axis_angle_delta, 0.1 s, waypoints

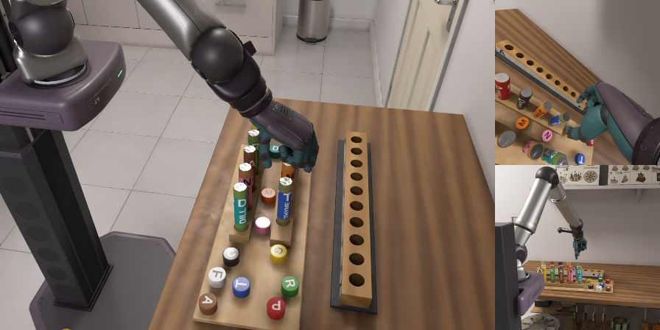R 578 -168 185, 0 0 -100, 100 2 0, 36, tips 15 11 124, 15 82 126, 6 44 74, -10 40 66, -22 39 59. Base. Camera 613 -753 685, -14 74 -65, 98 18 -1

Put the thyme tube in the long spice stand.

position: -0.1 0.1 -5.0; rotation: 0.17 -0.01 -0.98 0.9; gripper: 2.5; thumb: 0.0 0.8 0.0; index: 0.0 -0.9 0.0; middle: 0.0 0.0 0.0; ring: 0.0 0.0 -0.1; little: 0.0 0.0 0.0
base: 0.0 0.0 0.0
